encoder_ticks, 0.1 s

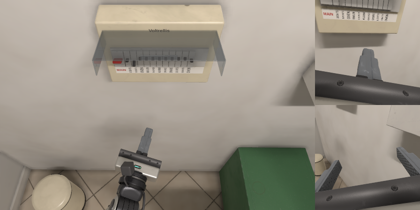R joints 36 80 18 109 -56 65 -33, 393 -309 1228, 68 72 -15, 72 -61 33, 110. L joints 85 66 -17 111 -108 73 15, 444 330 1315, 97 -24 -1, -24 -96 -15, 0. Torso joints 300. Camera 172 295 1902, 53 2 -85, 1 -100 -1
2459,2955,2248,3286,1406,2783,1677,110,3010,2802,1850,3315,823,2884,2219,0,300

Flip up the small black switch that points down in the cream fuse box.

2459,2955,2246,3286,1406,2783,1676,110,3035,2761,1825,3274,709,2845,2252,0,300
